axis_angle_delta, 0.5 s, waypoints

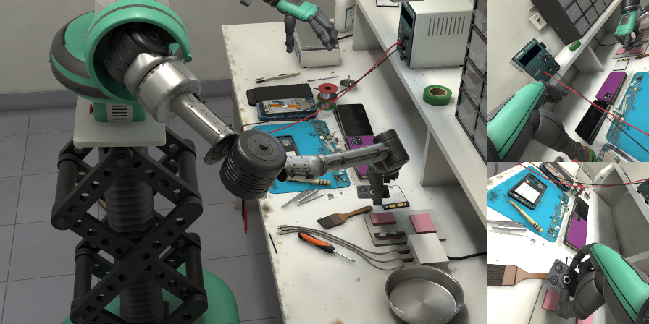R 517 -179 819, 5 1 -100, 16 99 2, 24, tips 16 20 106, 16 73 108, 6 45 64, -10 41 58, -22 41 53. L 446 242 974, 25 -18 -95, -77 55 -31, 96, tips 15 12 123, 21 -106 124, 4 -106 125, -13 -107 122, -28 -104 102. Base. Camera 75 -1509 1888, 9 81 -58, 99 -12 -1

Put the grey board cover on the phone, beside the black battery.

right position: -9.1 17.3 3.7; rotation: 0.29 -0.84 0.45 15.4; gripper: 0.9; thumb: 0.0 0.3 -0.1; index: 0.0 -0.3 -0.1; middle: 0.0 0.0 0.0; ring: 0.0 0.0 0.0; little: 0.0 0.0 0.0
left position: 0.0 0.0 0.0; thumb: 0.0 0.0 0.0; index: 0.0 0.0 0.0; middle: 0.0 0.0 0.0
base: 0.0 0.0 0.0
